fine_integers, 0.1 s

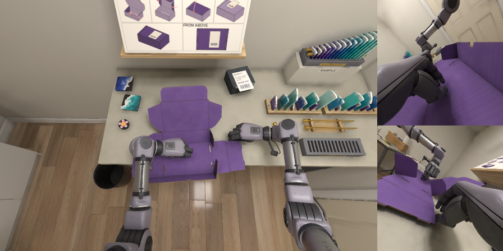R 455 -213 871, 7 49 -87, 12 86 50, 11, tips 13 35 124, 22 61 125, 5 61 125, -11 40 66, -27 37 60. L 379 14 869, 2 -42 -91, -5 90 -42, 10, tips 20 -36 122, 22 -61 125, 5 -61 125, -11 -40 66, -27 -38 60. Base. Head 0 69. Camera 217 0 1662, 36 0 -93, 0 -100 0
45545,-21345,87068,2137,29885,7992,1125,1280,3466,12424,2170,6096,12488,500,6085,12538,-1131,4008,6592,-2700,3744,5977,37937,1437,86946,-882,30573,-6806,988,2021,-3592,12192,2168,-6086,12516,500,-6075,12506,-1128,-3987,6615,-2704,-3760,5953,0,0,0,-6,12007

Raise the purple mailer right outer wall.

44977,-21601,88235,2176,29955,8020,1862,1738,2730,12528,2143,6113,12490,500,6104,12546,-1132,4007,6538,-2707,3721,5957,37434,1489,85707,-909,30568,-6779,4339,1175,-248,12593,2163,-6091,12485,500,-6057,12499,-1130,-3989,6645,-2704,-3757,5879,1,5,0,-3,12006
